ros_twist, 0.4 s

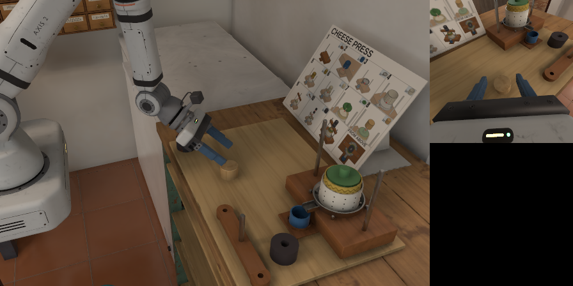R 555 -36 86, 67 -45 -59, -55 -83 0, 64. Camera 274 -793 694, 26 77 -58, 95 -33 -1

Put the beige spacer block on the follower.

twist: {linear: {x: -0.002, y: 0.002, z: -0.003}, angular: {x: 0.00, y: 0.00, z: 0.00}}
gripper: {position: 0.064}
